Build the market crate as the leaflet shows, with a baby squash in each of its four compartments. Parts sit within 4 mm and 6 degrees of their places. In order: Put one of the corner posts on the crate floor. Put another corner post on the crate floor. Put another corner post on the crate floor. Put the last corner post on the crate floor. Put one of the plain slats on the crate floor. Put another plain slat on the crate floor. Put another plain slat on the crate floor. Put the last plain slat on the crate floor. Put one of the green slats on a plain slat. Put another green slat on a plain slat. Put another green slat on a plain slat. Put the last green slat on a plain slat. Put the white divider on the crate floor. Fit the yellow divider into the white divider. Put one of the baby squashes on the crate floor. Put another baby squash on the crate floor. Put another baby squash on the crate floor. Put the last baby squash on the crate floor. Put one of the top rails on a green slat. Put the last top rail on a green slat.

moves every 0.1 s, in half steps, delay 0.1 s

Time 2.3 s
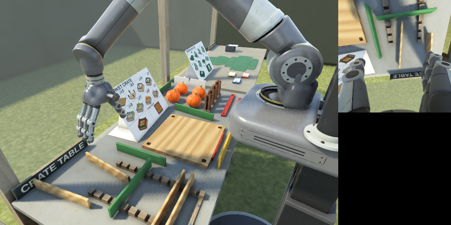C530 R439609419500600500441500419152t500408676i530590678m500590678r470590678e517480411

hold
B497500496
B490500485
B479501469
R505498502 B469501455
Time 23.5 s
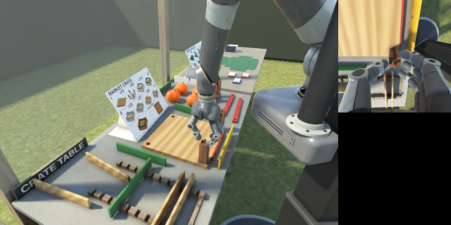C530 R542628426504600498588496453046t500467676i530526677m500536679r470527677e551473382

R579476597499506498500i500519502m500512500r500519501
R583486600499510498500i500512501m500504500
R583492597502512499500e503504579
R583496597502512499500e503510579
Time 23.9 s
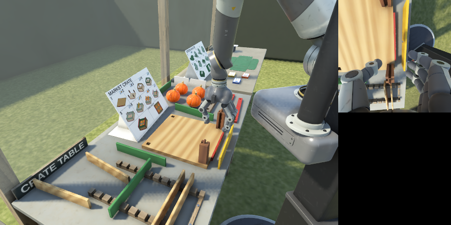C530 R559625448504600497585495447071t500453676i530545678m500547678r470545678e553470400

R583498600500514500500
R584498599500514500500
R587498595502514499500
R592500591502514499500
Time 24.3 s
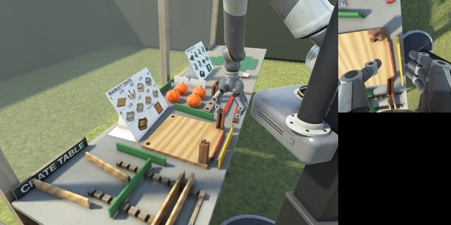C530 R578624470503600497578495438071t500452676i530546678m500547678r470546678e556474419

R598500586502514499500
R601500579502514499500
R607500572500514500500
R609500567500514500500
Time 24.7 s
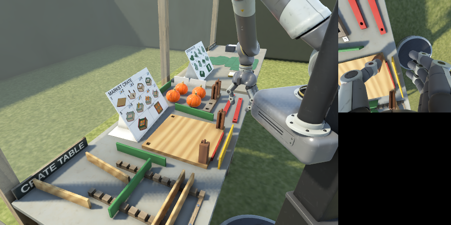C530 R600624488503600496571495430071t500452676i530546678m500547678r470546678e564479439

R614500560502514499500
R617498552502514499500
R620498544502514499500
R622500536502514499500
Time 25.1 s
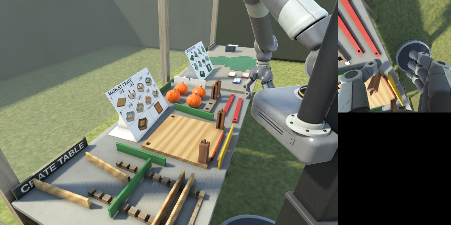C530 R626624500503600496563495423071t500452676i530546678m500547678r470546678e576484454

R625500528502514499500
R626500520500514500500
R627498513500512500500
R627500509501512497500
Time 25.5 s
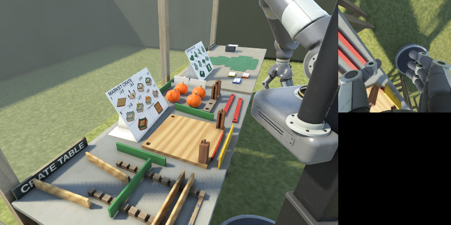C530 R654624506502600495555495417071t500452676i530546678m500547678r470546678e593489466

R626500507501514497500
R623500504502514499500
R623502504502512499500
R618502504502510499500
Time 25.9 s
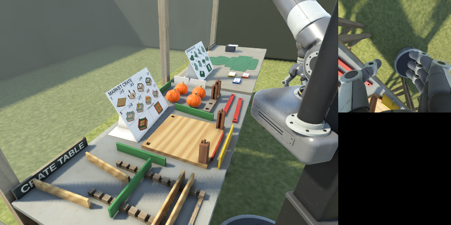C530 R682624507502600495546495412071t500452676i530546678m500547678r470546678e611496474

R611504503500508500500
R605506504
R582510504502502499500
R556510501
